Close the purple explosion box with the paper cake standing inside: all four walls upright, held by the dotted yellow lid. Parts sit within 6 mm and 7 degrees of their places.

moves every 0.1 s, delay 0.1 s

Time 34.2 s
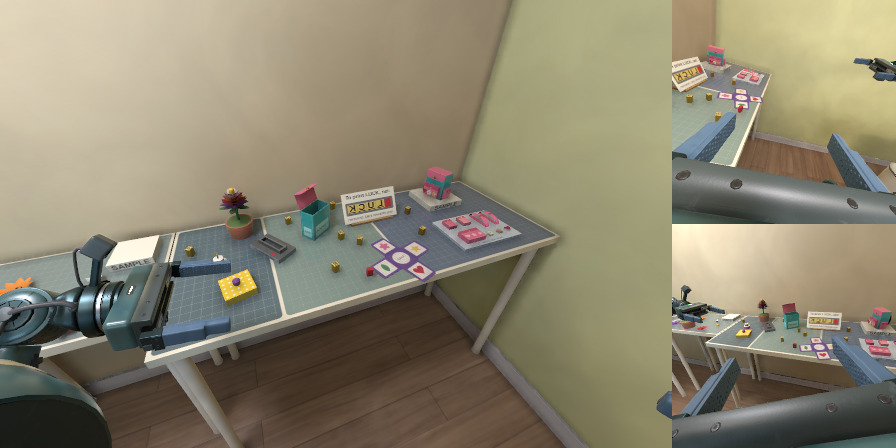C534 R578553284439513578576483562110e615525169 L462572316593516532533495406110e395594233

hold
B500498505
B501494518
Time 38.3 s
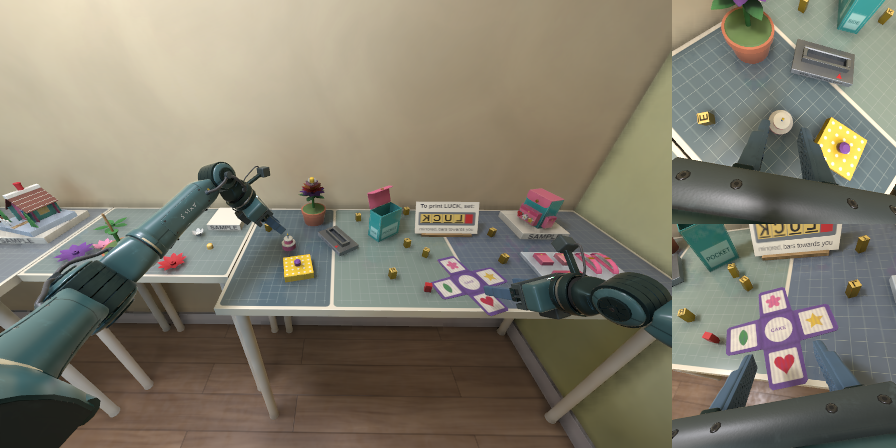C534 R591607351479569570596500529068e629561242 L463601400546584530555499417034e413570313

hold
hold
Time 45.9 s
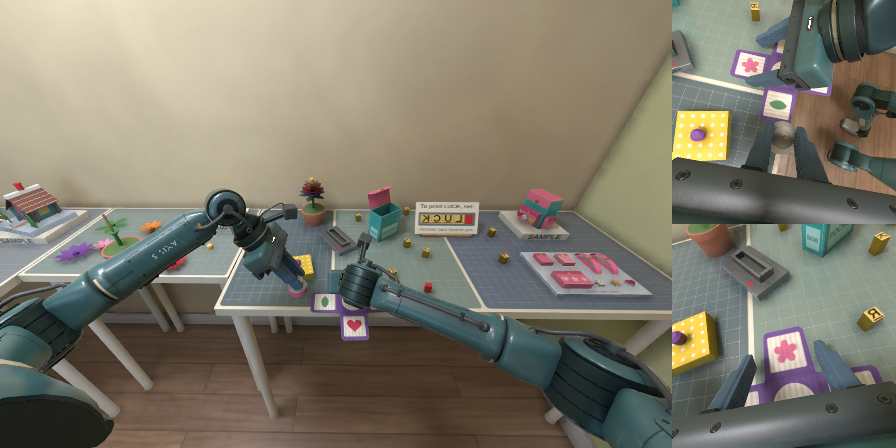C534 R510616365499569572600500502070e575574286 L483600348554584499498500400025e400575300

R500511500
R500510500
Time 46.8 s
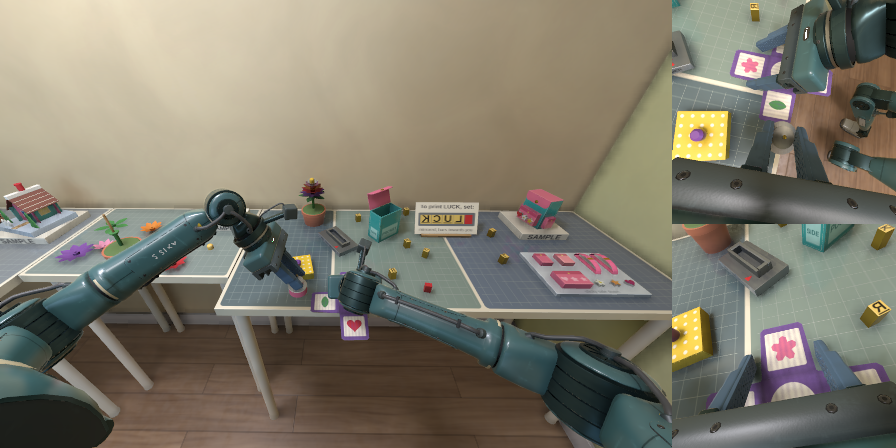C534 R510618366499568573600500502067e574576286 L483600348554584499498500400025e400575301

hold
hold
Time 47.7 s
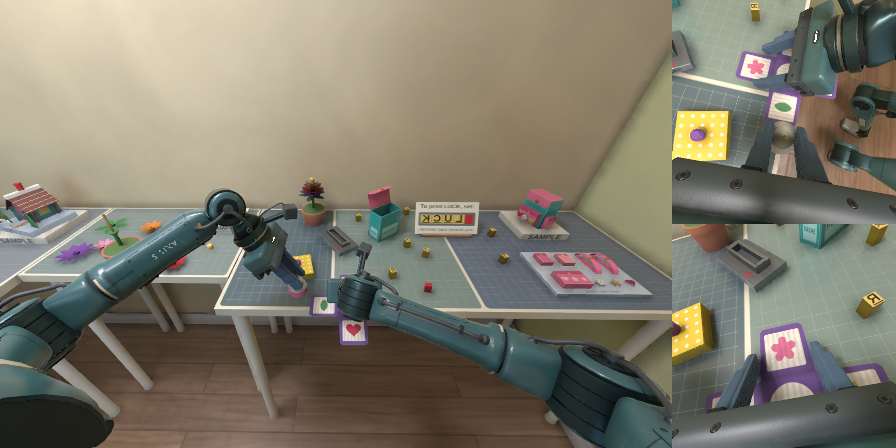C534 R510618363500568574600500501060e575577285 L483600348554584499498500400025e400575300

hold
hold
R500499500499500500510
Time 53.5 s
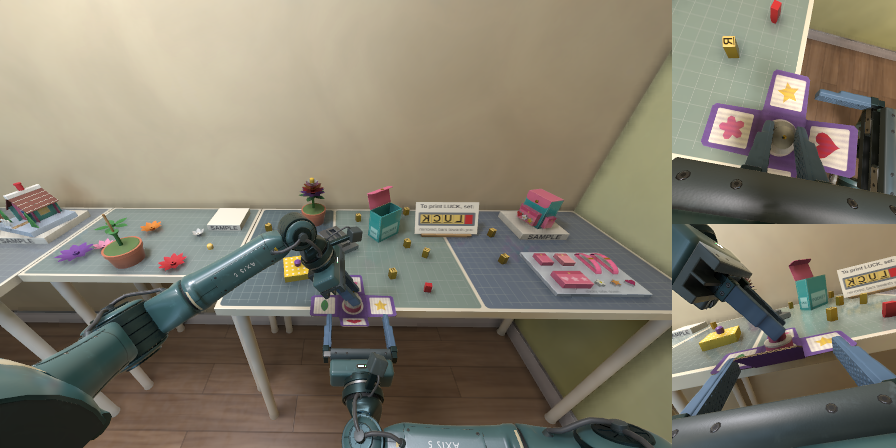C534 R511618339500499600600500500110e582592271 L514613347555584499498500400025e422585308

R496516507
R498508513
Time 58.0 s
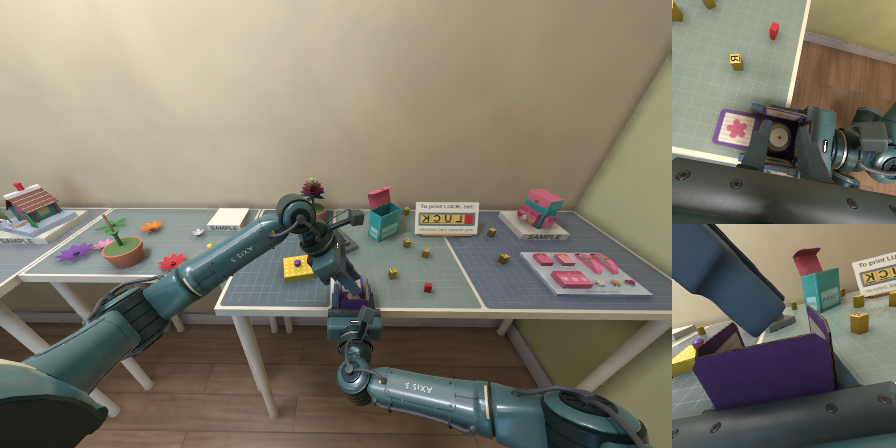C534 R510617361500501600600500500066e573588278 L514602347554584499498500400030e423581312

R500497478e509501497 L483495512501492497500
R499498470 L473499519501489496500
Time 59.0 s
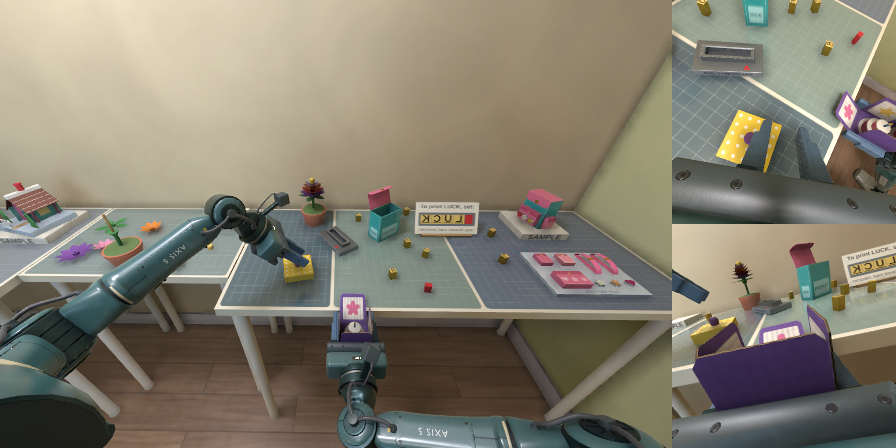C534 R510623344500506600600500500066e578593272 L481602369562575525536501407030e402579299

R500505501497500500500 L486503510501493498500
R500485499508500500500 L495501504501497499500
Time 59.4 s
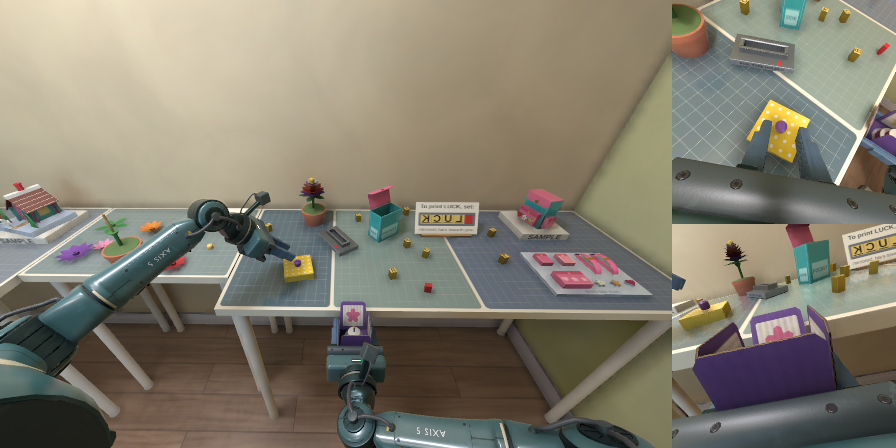C534 R510626344500510599600500500066e578593271 L473604375561572532546500411030e399579296

R500474505506500500500
R500485511
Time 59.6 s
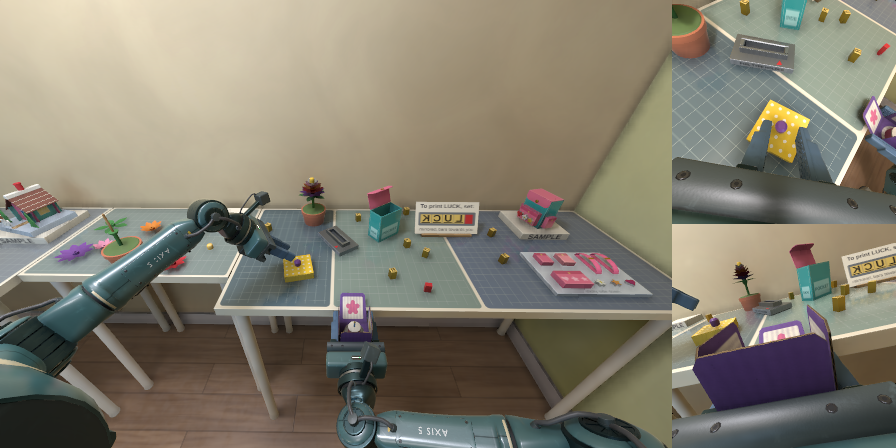C534 R510619344500504600600500500066e579591273 L473604375562572532546500411030e399579296

R500495523
R500500534
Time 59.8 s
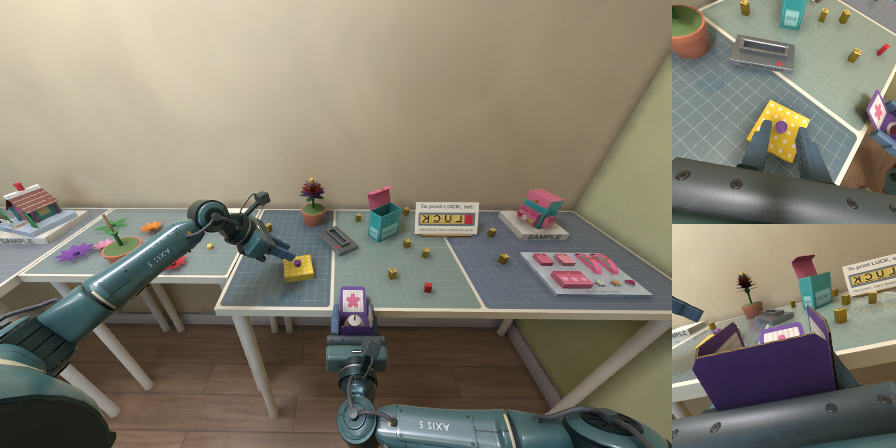C534 R510616346500501600600500500066e579590274 L473604375561572532546500411030e399579296

R500503539
R501503536
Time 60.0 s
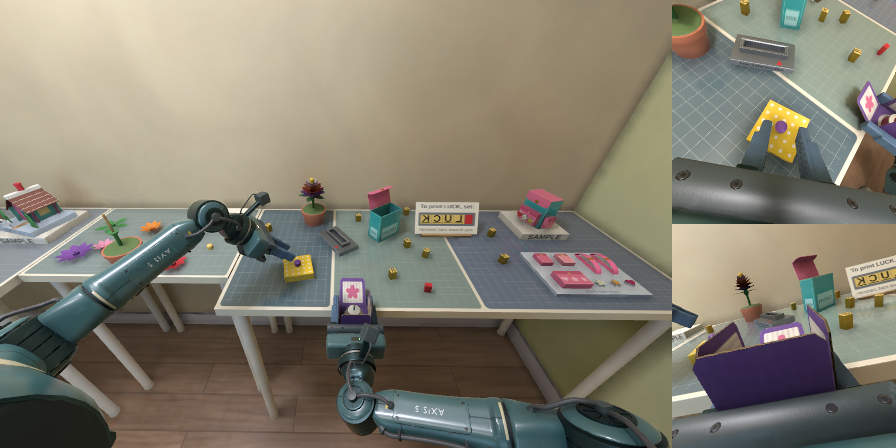C534 R510615353500501600600500500066e577589276 L474604375561572532546500411030e399579296

R501504527
R500505516
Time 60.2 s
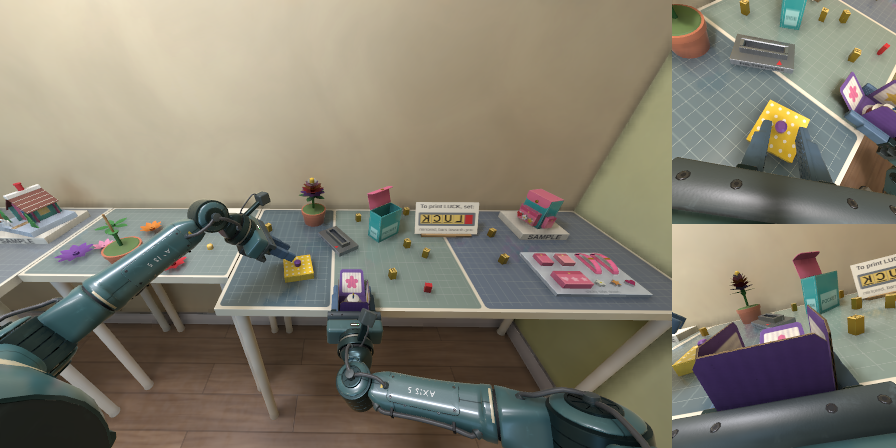C534 R510616360500501600600500500066e574588278 L474604374561572532546500411030e399579296

hold
R500501501
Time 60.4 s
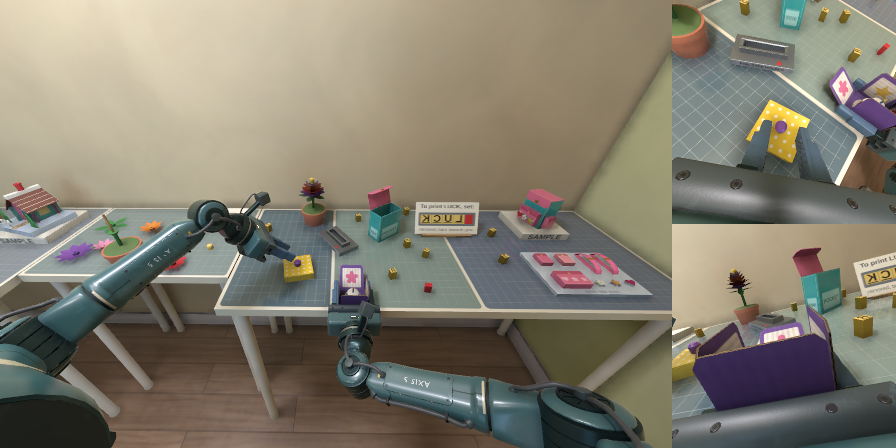C534 R510617364500501600600500500066e572588278 L474604374561572532546500411030e399579296

hold
hold
L502508502
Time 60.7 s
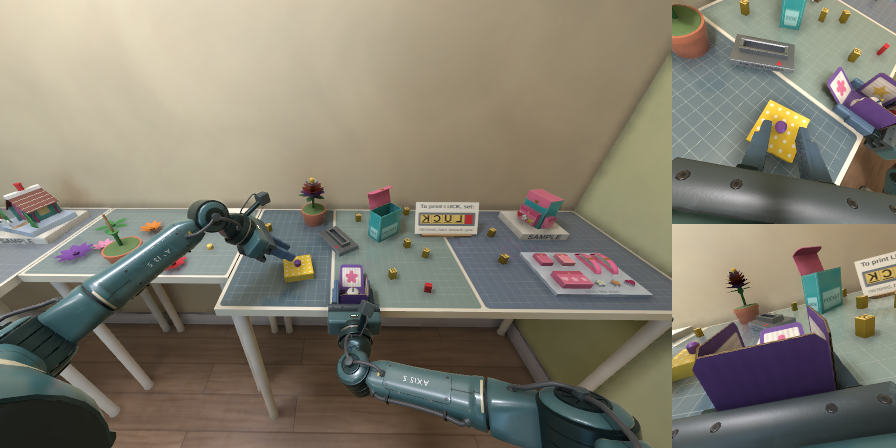C534 R510617365500501600600500500066e572587279 L474604375561572532546500411030e399579296

L505516503
L508519505499499500500
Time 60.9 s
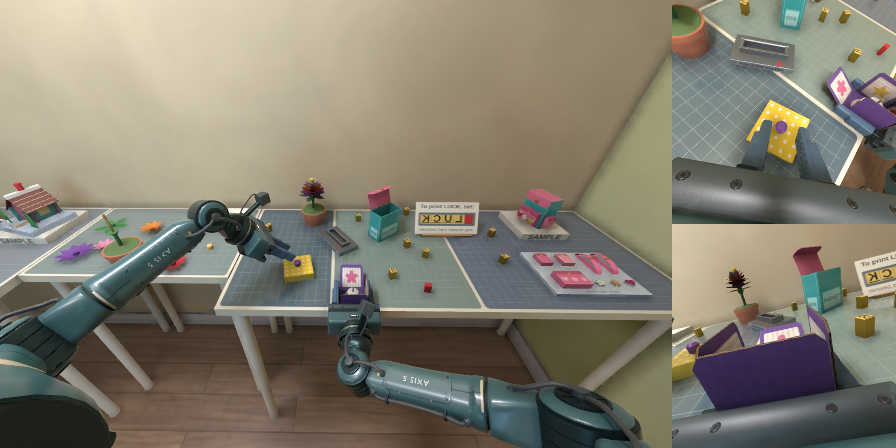C534 R510617365500501600600500500066e572587279 L474604375562572532546500411030e399580296

L509516505
L509513506
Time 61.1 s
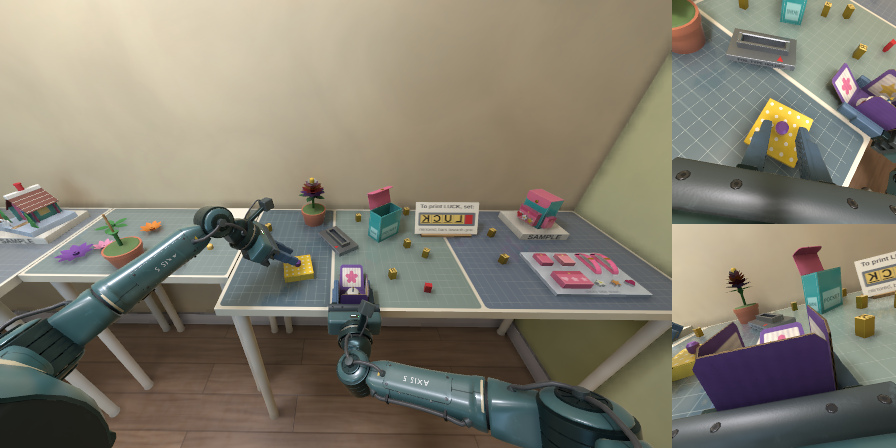C534 R510617365500501600600500500066e572587279 L475609376561572532547500412030e401581296

L509512505
L506507503
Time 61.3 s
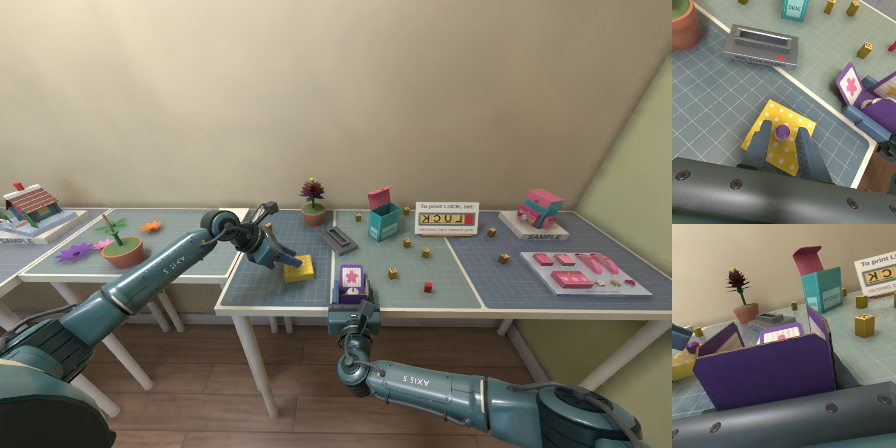C534 R510617365500501600600500500066e572587279 L477611377561572532547499412030e403583297

hold
hold
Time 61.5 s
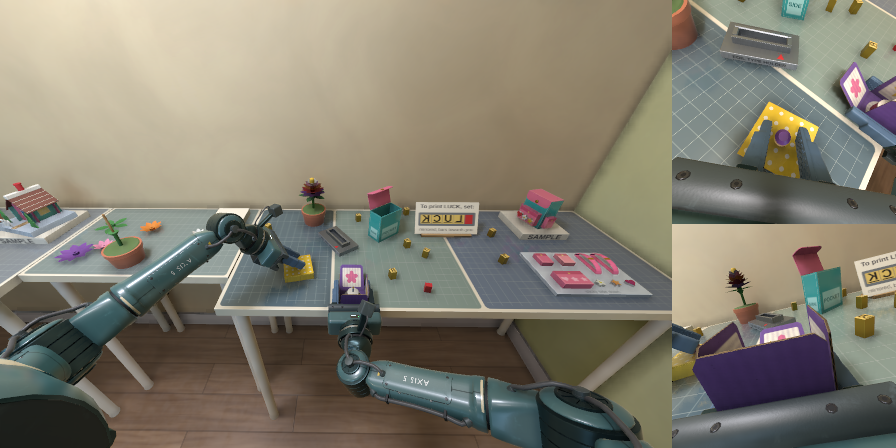C534 R510617365500501600600500500066e572587278 L479613377561572532547499412030e404584298

L499500500500500500483
hold
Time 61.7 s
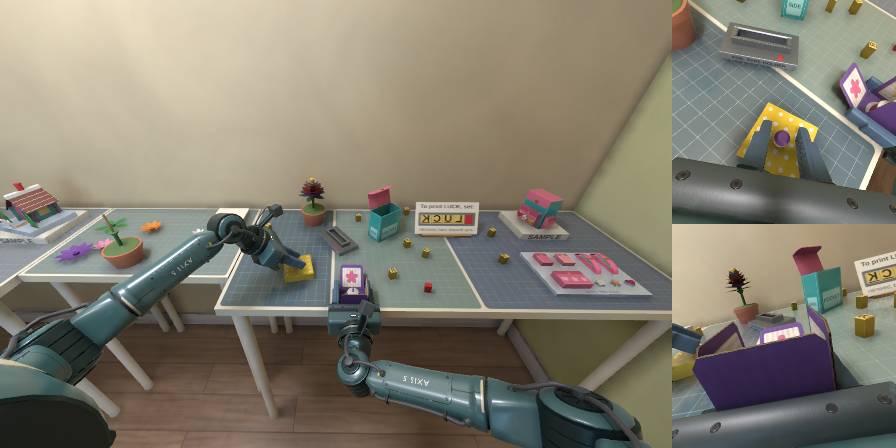C534 R510617365500501600600500500066e572587279 L479613378561572532547500412030e404584298

hold
hold
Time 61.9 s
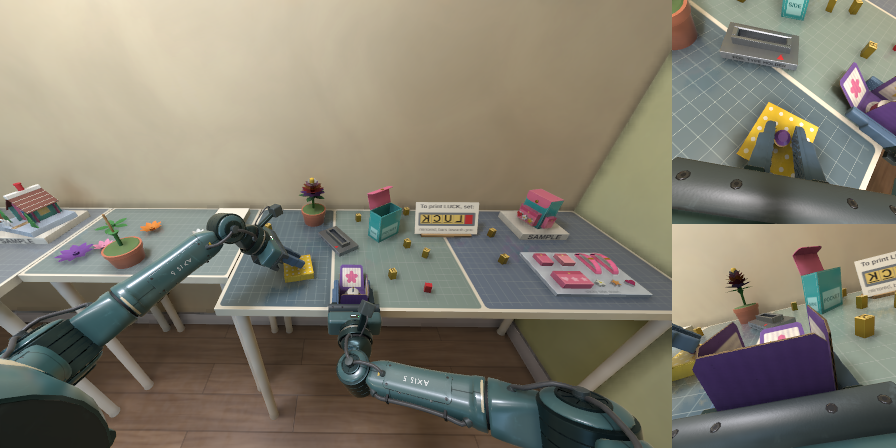C534 R510617365500501600600500500066e572587279 L479613378561572532547500412018e404583298

hold
L500500500500500500493
L500500500500500500504
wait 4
L506488499496502500500
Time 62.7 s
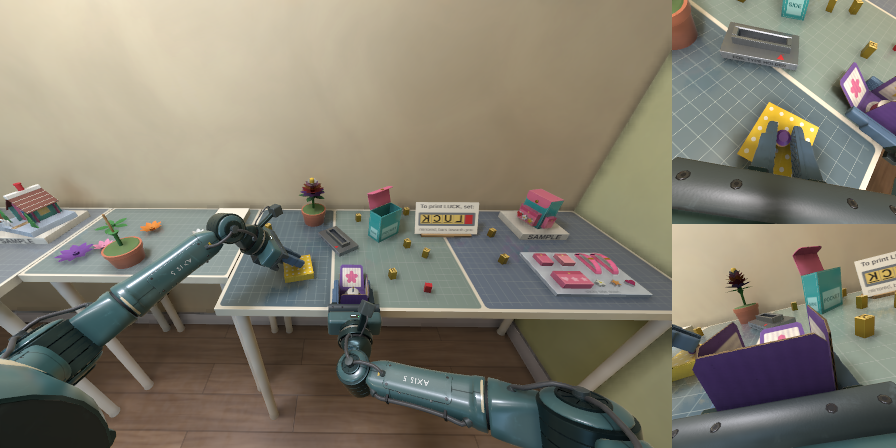C534 R510617365500501600600500500066e572587279 L479613378561572532547500412017e404583298

L513476497491503499500
L524470496486505498500
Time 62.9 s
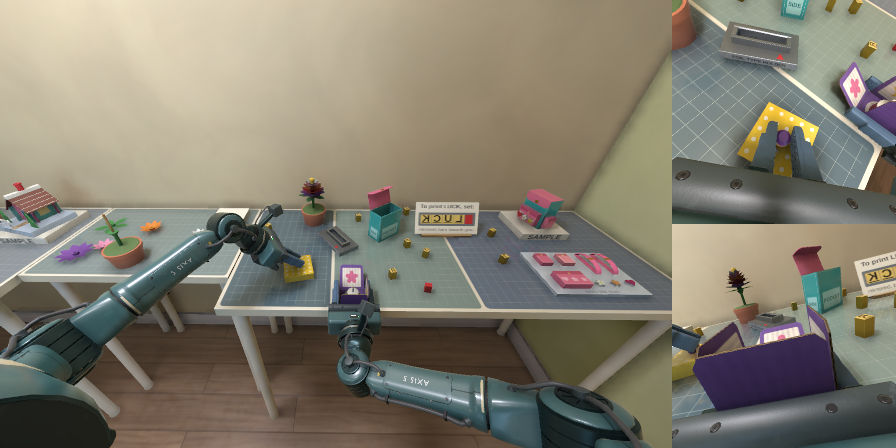C534 R510617365500501600600500500066e572587279 L479612377562573530546498411017e405583299

L533473495483506498500
L539476495482506498500
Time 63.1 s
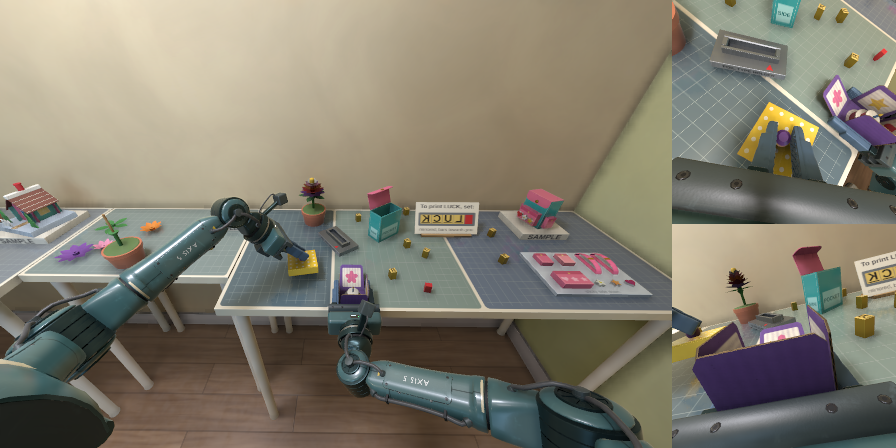C534 R510617365500501600600500500066e572587279 L484606377563574522543489411017e409581304

L541479494482506499500
L542482494482506498500
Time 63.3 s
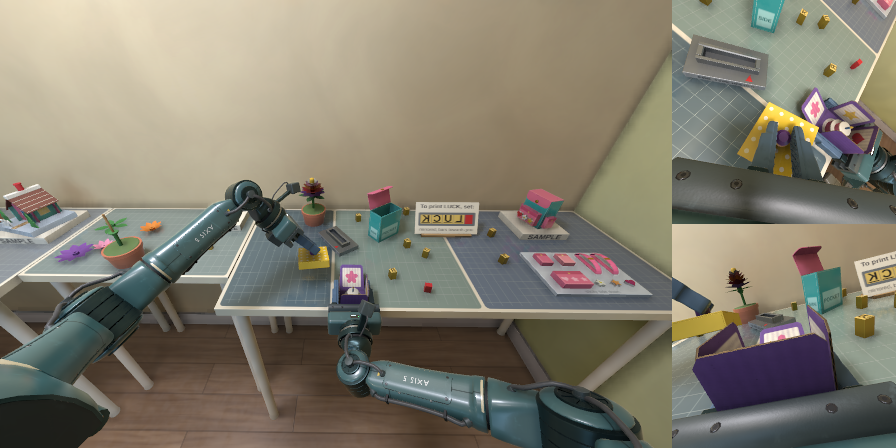C534 R510617365500501600600500500066e572587279 L492601376565576509539477411017e416578310

L541484495482506498500
L536489495483505498500
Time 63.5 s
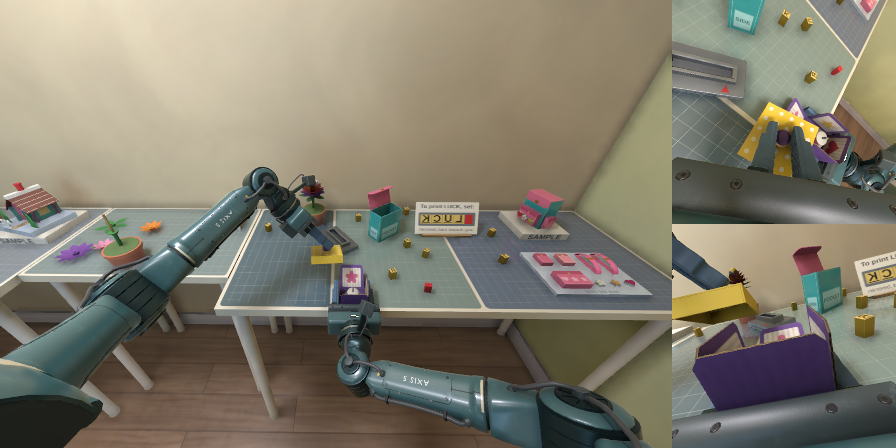C534 R510617365500501600600500500066e572587279 L500597374566575496535465413017e425575316

L530495496485504499500
L520505496488504499500
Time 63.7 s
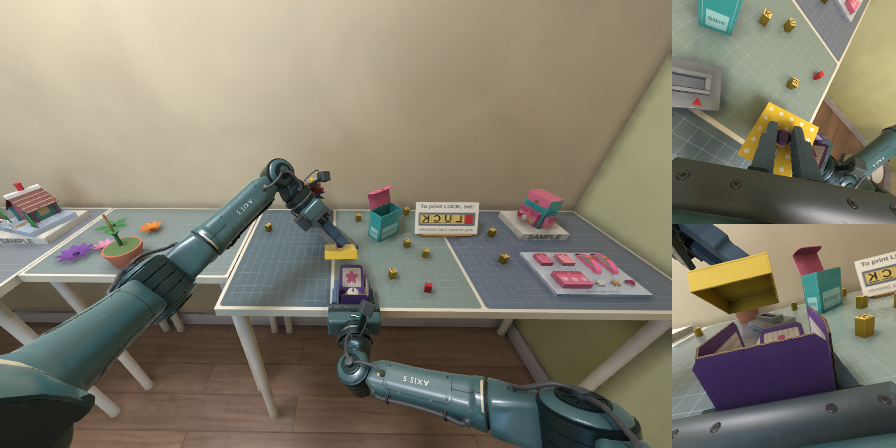C534 R510617365500501600600500500066e572587279 L508594373566573484531453417017e434572320

L513511497491503499500
L505510499495501499500
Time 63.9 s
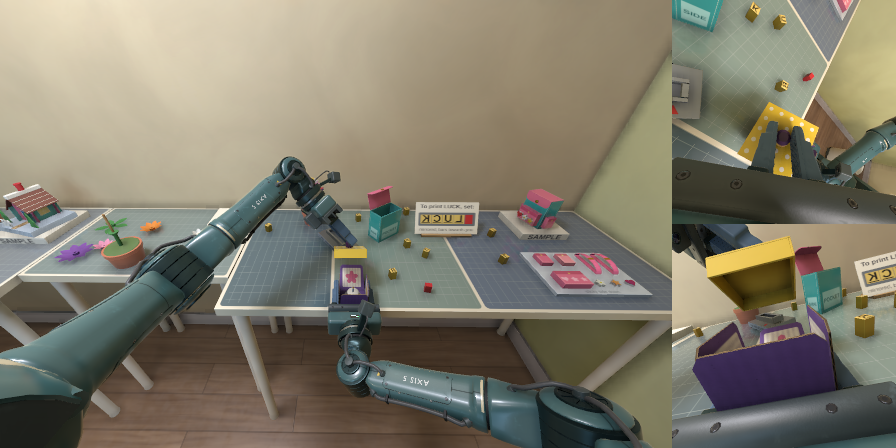C534 R510617365500501600600500500066e572588279 L513595372566571475528446421017e441569322

hold
L499501500500500500500
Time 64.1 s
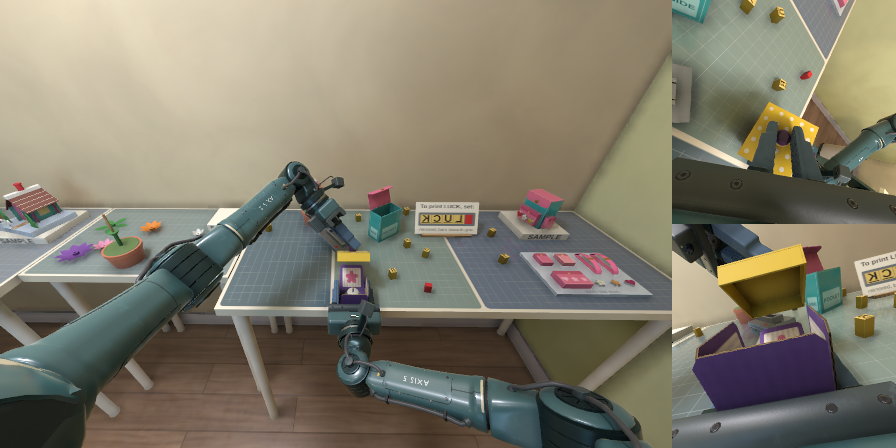C534 R510617364500501600600500500066e572587278 L514597372566569471527442423017e443569322

hold
hold
hold
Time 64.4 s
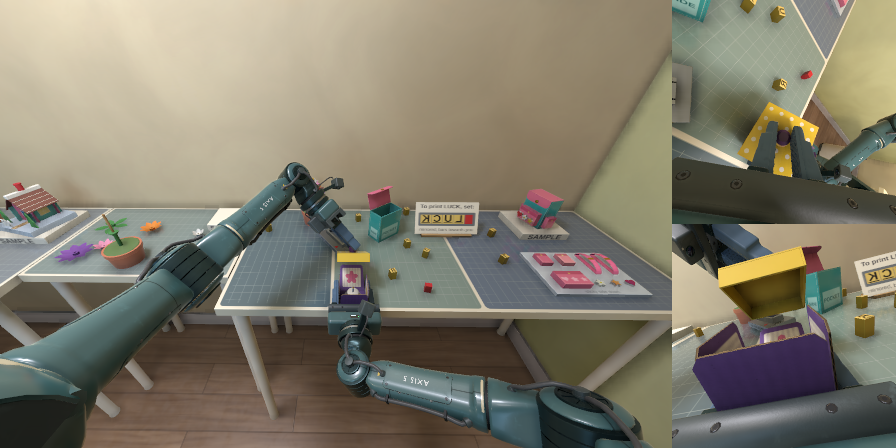C534 R510617365500501600600500500066e572587279 L514597372566569471527442423017e443569322

L500508503
L500516504501500500500
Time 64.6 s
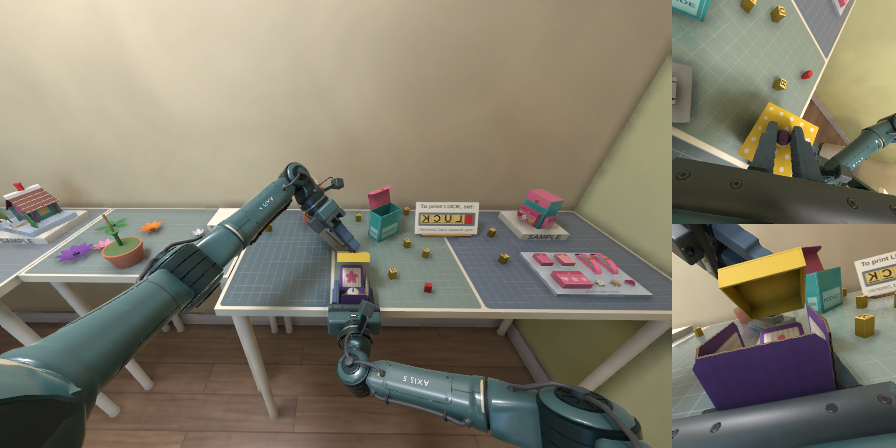C534 R510617365500501600600500500066e572587279 L514597372566569471527442423017e443569322

L500516496
L500510487502500500500
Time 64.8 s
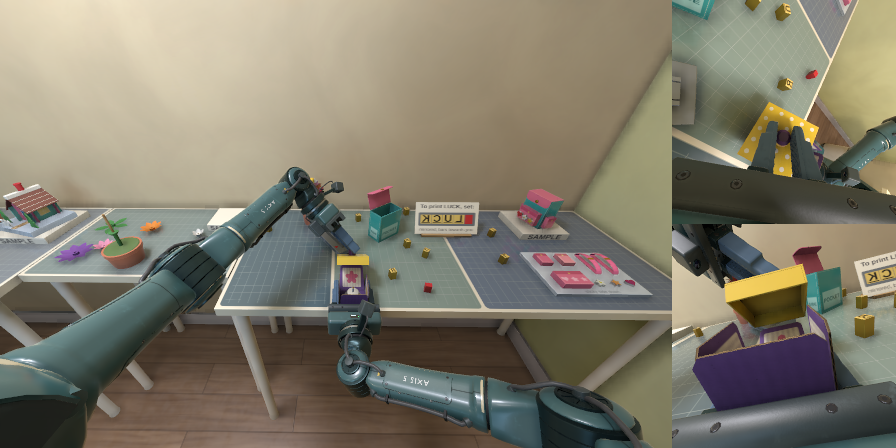C534 R510617364500501600600500500066e572587278 L514601373566569471527442423017e444569322

L500501483507500500500e480521488
L500495483513500500500
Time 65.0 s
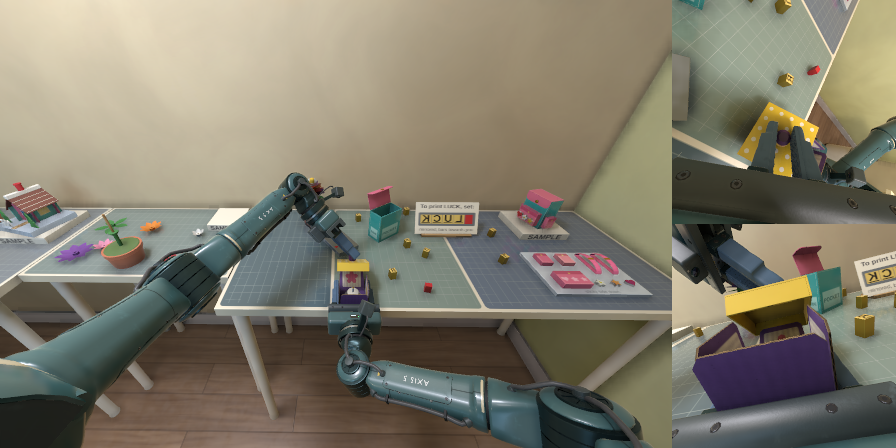C534 R510617365500501600600500500066e572587279 L514603369566570473527444422017e442572321

L500492483517500500500
L500492483518500500500
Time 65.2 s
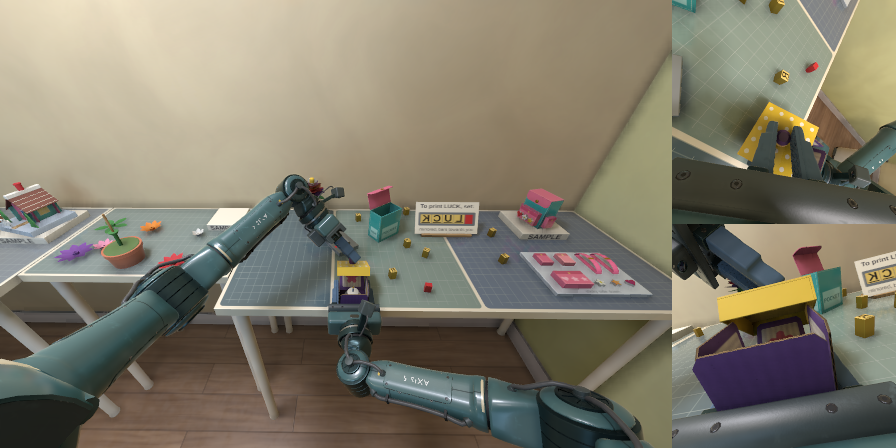C534 R510617365500501600600500500066e572587279 L514601366566572481527453416017e437577318

L500493481517500500500
L500494480515500500500
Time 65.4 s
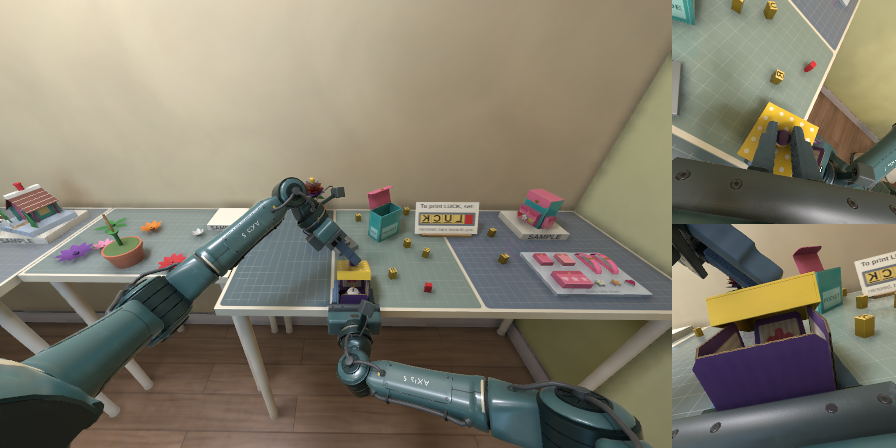C534 R510617365500501600600500500066e572587279 L514599362566574491527465410017e431580315

L500495478512501500500
L501497478509501500500
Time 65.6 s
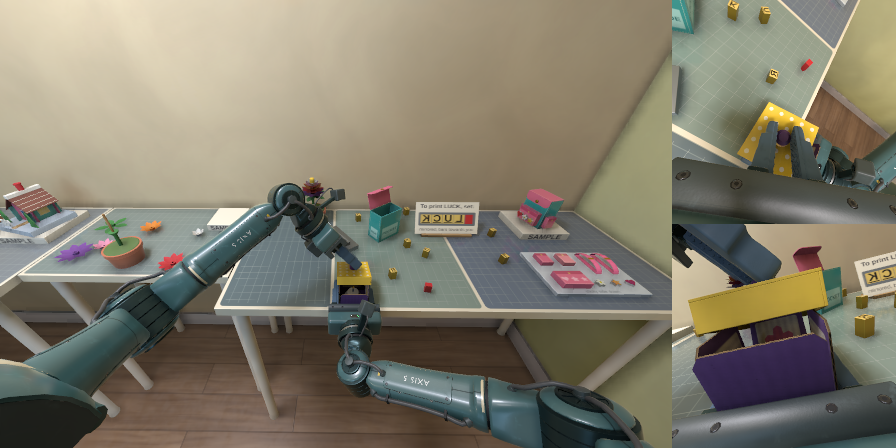C534 R510617365500501600600500500066e572587279 L514598358566575499527474407017e426582312

L500499482510501500500
L500501487512500499500
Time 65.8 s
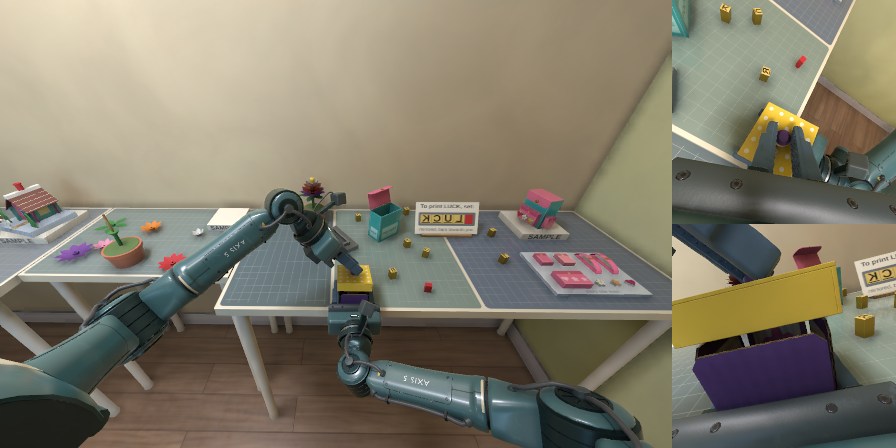C534 R510617365500501600600500501066e572587279 L514597354566575504527481406017e422583310

L500502491514500499500
L500504495514500500500
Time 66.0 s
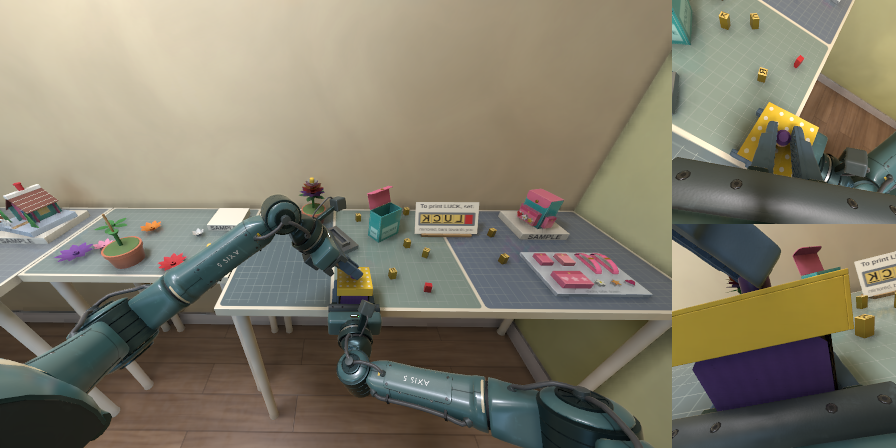C534 R510617365500501600600500500066e572587279 L514598351567574511527490404017e419584308

L500507500509501500500
L500509503504500500500
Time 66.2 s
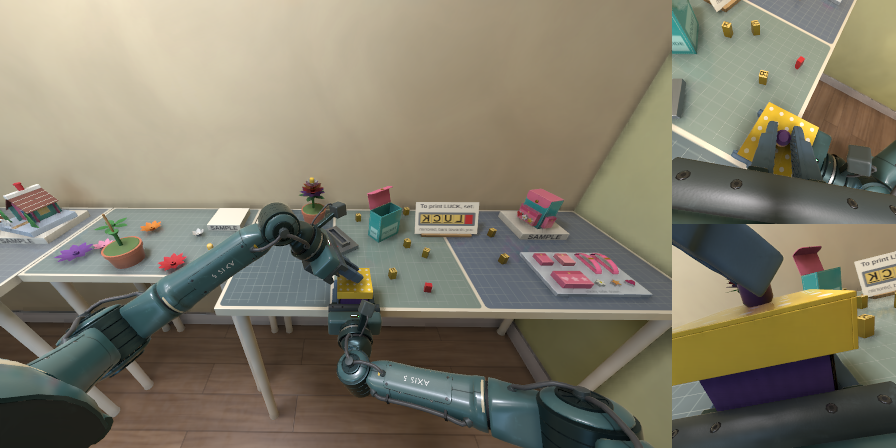C534 R510617365499501600600500501066e572587279 L514599350567572518527499404017e417585306

L500509503
L500507502
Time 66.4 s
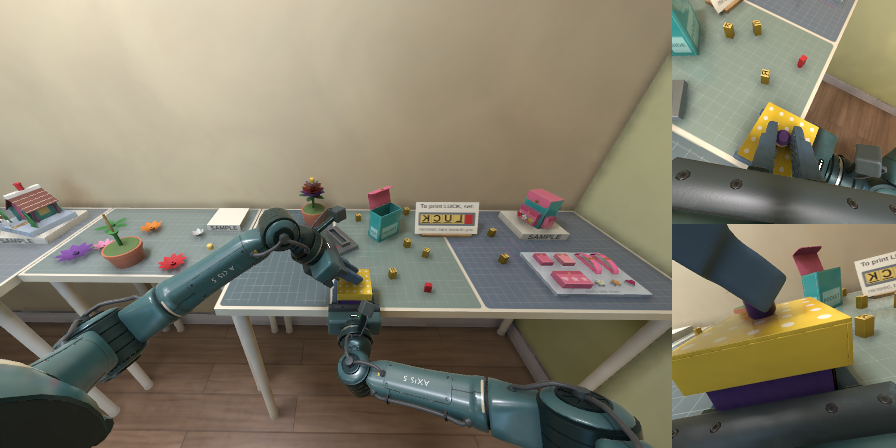C534 R510617364500501600600500500066e572587279 L514600351567572519527500404017e416586305

L500505501
L500505501500500501500
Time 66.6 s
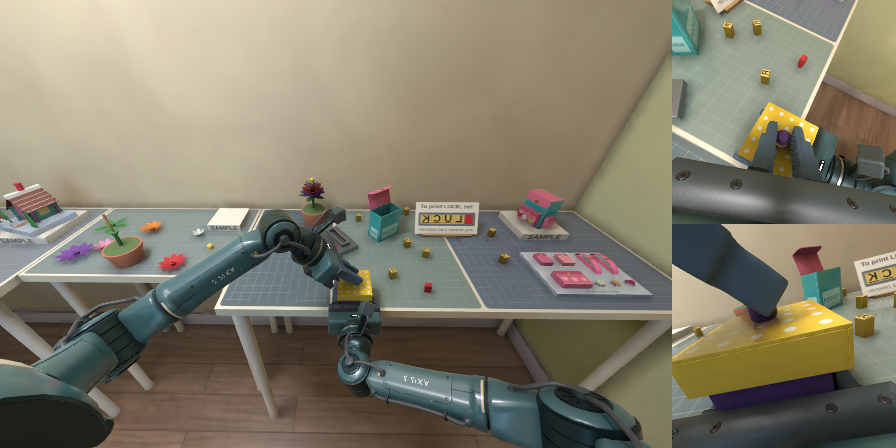C534 R510617365500501600600500500067e572587279 L514601351568571519527500404017e416586305

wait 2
R500500500500500500525 L499503501
L499501501
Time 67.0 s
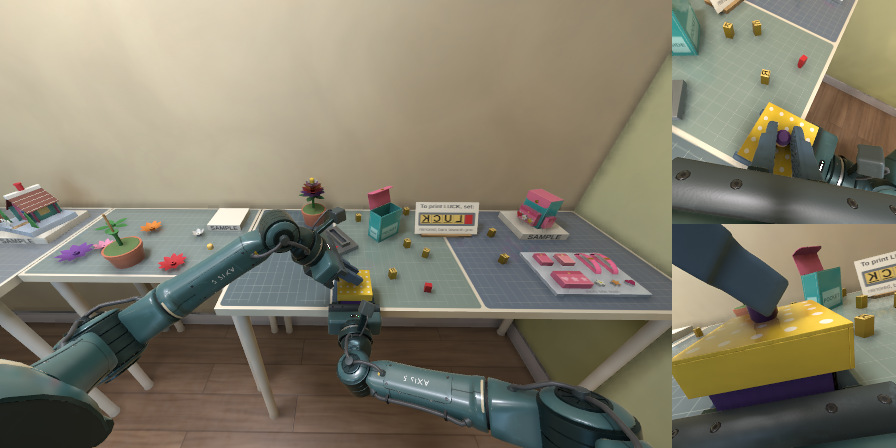C534 R510617365500501600600500500067e572587279 L514601351568571519527500404017e416586304

hold
R501500500 L500501501
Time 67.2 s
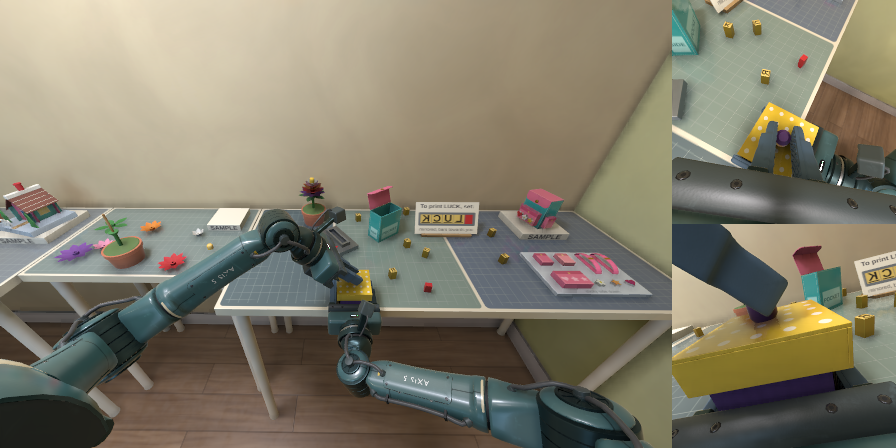C534 R510617365500501600600500500081e572587279 L514601351567571519527500404017e416586304

hold
hold
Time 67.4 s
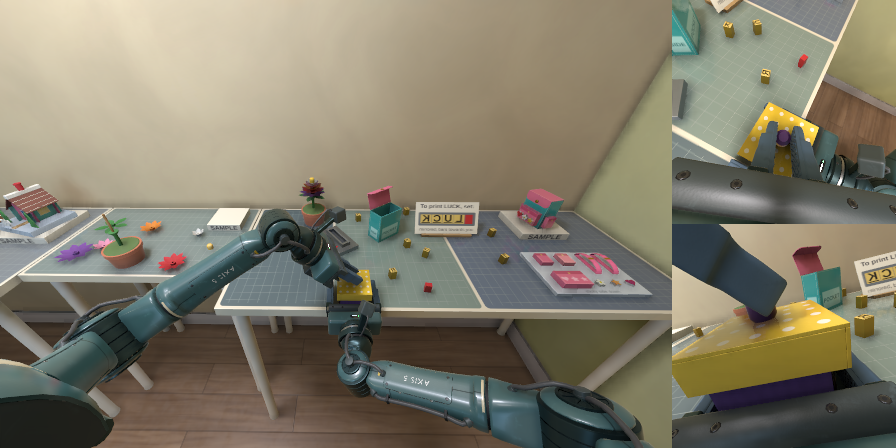C534 R510617364500501600600500500092e572587279 L514601351567572519527500404017e416586305

R500500500
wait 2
R500498491e505498500 L500501500500500500529
R500496480 L500500500
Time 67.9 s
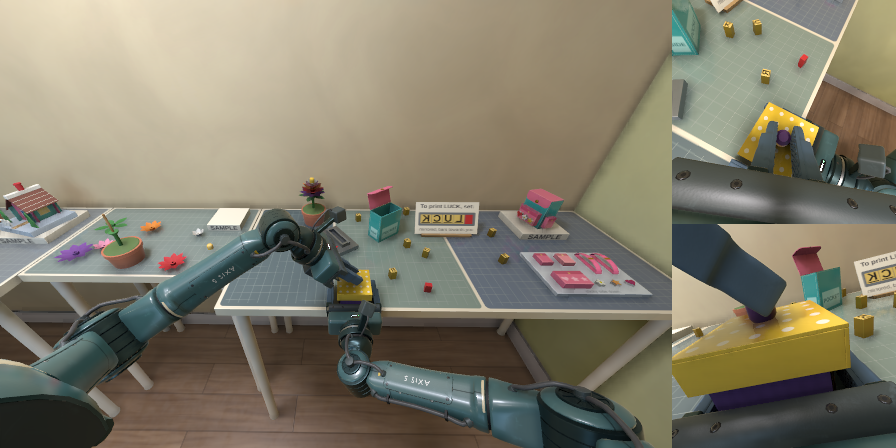C534 R510617364500501600600500500092e572587279 L514601351567572519527500404017e416586305

R500495467 L500498500
R500495457 L499494500
